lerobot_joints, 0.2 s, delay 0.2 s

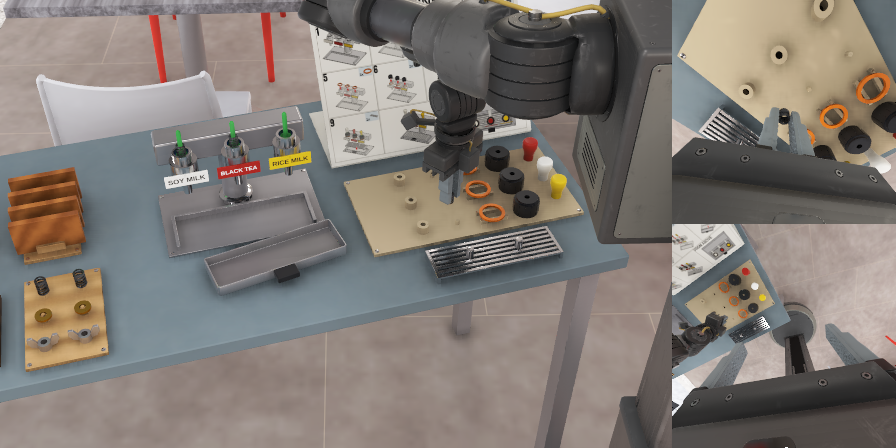R joints 145 -7 -133 103 -30 43 -158, 457 -8 447, 0 0 -100, 0 -100 0, 110. L joints 79 40 -121 107 -55 -19 21, 424 294 56, 1 0 -100, 74 -68 1, 15. Torso joints 869. Base. Camera -840 465 1131, 74 2 -67, 0 -100 -3
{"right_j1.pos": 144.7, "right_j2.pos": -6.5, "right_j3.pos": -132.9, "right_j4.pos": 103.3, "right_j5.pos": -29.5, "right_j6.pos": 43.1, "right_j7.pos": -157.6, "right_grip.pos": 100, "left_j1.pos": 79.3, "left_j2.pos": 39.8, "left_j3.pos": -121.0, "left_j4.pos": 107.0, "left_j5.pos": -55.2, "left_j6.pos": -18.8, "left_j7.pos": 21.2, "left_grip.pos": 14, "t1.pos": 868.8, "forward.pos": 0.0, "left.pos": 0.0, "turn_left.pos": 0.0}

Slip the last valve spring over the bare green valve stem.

{"right_j1.pos": 144.7, "right_j2.pos": -6.4, "right_j3.pos": -132.9, "right_j4.pos": 103.4, "right_j5.pos": -29.5, "right_j6.pos": 43.0, "right_j7.pos": -157.6, "right_grip.pos": 100, "left_j1.pos": 88.5, "left_j2.pos": 51.5, "left_j3.pos": -120.4, "left_j4.pos": 111.5, "left_j5.pos": -60.5, "left_j6.pos": -12.3, "left_j7.pos": 29.4, "left_grip.pos": 9, "t1.pos": 869.2, "forward.pos": 0.1, "left.pos": 0.0, "turn_left.pos": 0.0}
